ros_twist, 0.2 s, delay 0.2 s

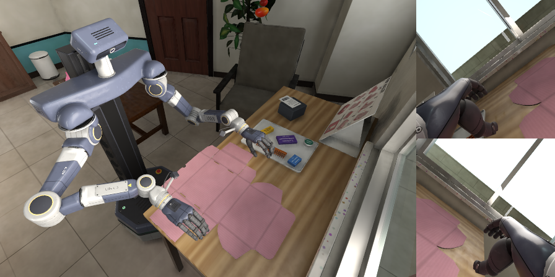R 620 -228 873, 62 -3 -79, 79 -5 62, 66, tips 15 7 124, 21 87 126, 4 87 125, -12 88 122, -27 90 109. L 683 207 873, 60 -14 -79, -77 18 -62, 66, tips 15 -7 124, 21 -87 126, 4 -88 125, -12 -88 122, -27 -90 109. Base. Camera 831 -468 1621, -39 60 -70, 85 53 -2

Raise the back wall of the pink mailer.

right_twist: {linear: {x: -0.014, y: -0.011, z: -0.104}, angular: {x: -0.04, y: 0.00, z: -0.04}}
right_gripper: {position: 0.065}
right_thumb: {thumb_x: 0.000, thumb_y: 0.000, thumb_z: 0.000}
right_index: {index_x: 0.000, index_y: 0.000, index_z: 0.000}
right_middle: {middle_x: 0.000, middle_y: 0.000, middle_z: 0.000}
right_ring: {ring_x: 0.000, ring_y: 0.000, ring_z: 0.000}
right_little: {little_x: 0.000, little_y: 0.000, little_z: 0.000}
left_twist: {linear: {x: -0.011, y: -0.006, z: -0.109}, angular: {x: 0.00, y: 0.00, z: 0.00}}
left_gripper: {position: 0.066}
left_thumb: {thumb_x: 0.000, thumb_y: 0.000, thumb_z: 0.000}
left_index: {index_x: 0.000, index_y: 0.000, index_z: 0.000}
left_middle: {middle_x: 0.000, middle_y: 0.000, middle_z: 0.000}
left_ring: {ring_x: 0.000, ring_y: 0.000, ring_z: 0.000}
left_little: {little_x: 0.000, little_y: 0.000, little_z: 0.000}
cmd_vel: {linear: {x: 0.000, y: 0.000}, angular: {z: 0.00}}
